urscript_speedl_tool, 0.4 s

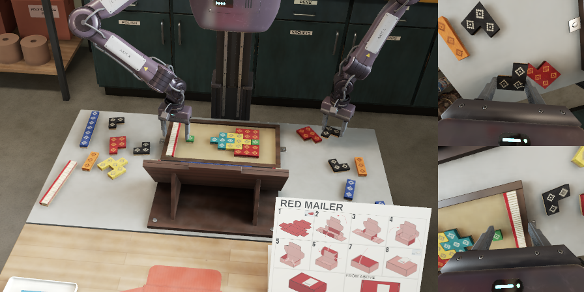R -130 1152 1408, 0 100 0, -98 0 22, 74. L 451 1152 1451, 0 100 1, -85 -1 52, 59. Base. Camera 1204, 2 65 76, 100 -2 0

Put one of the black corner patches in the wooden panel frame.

speedl(in_tool([0.134, 0.149, 0.000, 0.00, 0.01, 0.47]), a=5) # right
rq_move(14) # right
speedl(in_tool([0.105, 0.235, -0.023, 0.01, 0.01, 1.09]), a=5) # left
rq_move(127) # left
set_base([0.000, 0.000, 0.000])
